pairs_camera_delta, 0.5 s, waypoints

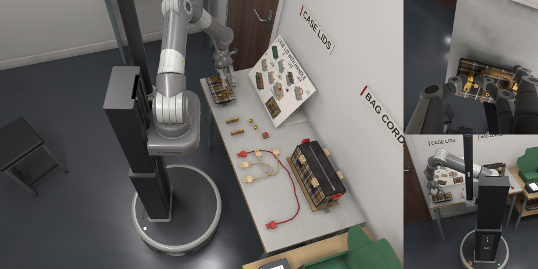R 112 -347 1737, 1 55 84, 46 74 -49, 12, tips 0 -19 175, 30 99 175, 0 16 178, -30 99 174. Base. Camera 2164, -1 -54 -84

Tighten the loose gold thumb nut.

position x=+0 y=-1 z=+1 rotation rx=+0.5 ry=+4.8 rz=+7.6 grip=-11 thumb thumb_x=+0 thumb_y=+13 thumb_z=-5 index index_x=+0 index_y=-3 index_z=+1 middle middle_x=+0 middle_y=-23 middle_z=-11 ring ring_x=+0 ring_y=-4 ring_z=+2 | base forward=+0 left=+0 turn_left=+0.0
